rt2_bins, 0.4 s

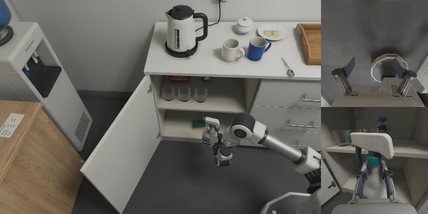R 521 -559 432, 27 -96 1, -96 -27 0, 30. L 563 247 715, 0 0 -100, 0 -100 0, 96. Camera 612 232 1672, 15 -59 -80, -99 -13 -9

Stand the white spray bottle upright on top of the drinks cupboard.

0 134 128 199 127 128 125 202 128 128 128 128 128 128 0
